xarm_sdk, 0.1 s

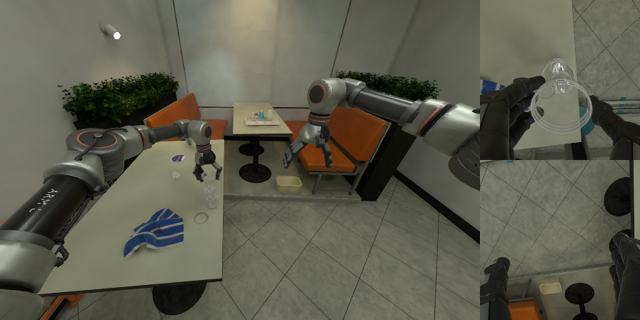R 649 -166 363, 0 0 -100, 0 100 0, 126, tips 0 -75 145, 23 74 147, 0 74 147, -23 74 147. L 721 237 202, 2 -3 -100, 0 -100 3, 60, tips 0 42 145, 23 -27 147, 0 -36 147, -23 -28 147. Base. Camera 139 11 677, 84 11 -53, 13 -99 0
right.set_servo_cartesian([649.5, -166.5, 362.5, 180.0, 0.0, 180.0])
right.set_gripper_position(850)
right.move_thumb(0.0, -75.3, 145.1)
right.move_index(23.0, 73.7, 146.7)
right.move_middle(0.0, 73.7, 146.7)
right.move_ring(-23.0, 73.7, 146.7)
left.set_servo_cartesian([721.4, 236.6, 202.4, 178.0, -0.9, 0.1])
left.set_gripper_position(404)
left.move_thumb(0.0, 41.7, 145.1)
left.move_index(23.0, -26.8, 146.8)
left.move_middle(0.0, -36.0, 146.8)
left.move_ring(-23.0, -28.0, 146.7)
base.move(0.0, 0.0, 0.0)

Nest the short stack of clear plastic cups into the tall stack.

right.set_servo_cartesian([649.3, -166.4, 362.6, 180.0, 0.0, 180.0])
right.move_index(23.0, 73.6, 146.8)
right.move_middle(0.0, 73.6, 146.8)
right.move_ring(-23.0, 73.6, 146.8)
left.set_servo_cartesian([721.6, 237.0, 195.4, 180.2, -2.1, 0.0])
left.set_gripper_position(386)
left.move_thumb(0.0, 40.1, 145.0)
left.move_index(23.0, -25.4, 146.6)
left.move_middle(0.0, -35.6, 146.7)
left.move_ring(-23.0, -26.7, 147.0)
base.move(0.0, 0.1, 0.0)
